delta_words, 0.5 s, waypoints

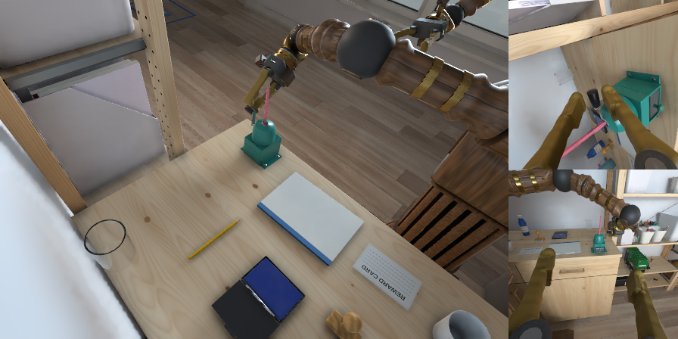R 456 367 798, -80 14 -58, -54 25 80, 100. L 34 470 614, -57 56 -60, 41 83 39, 25. Camera 596, 6 77 64, 100 -8 0

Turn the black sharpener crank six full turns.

R right 0 tipaway 0 L left 14 down 12 near 14 tipleft 1 close 3
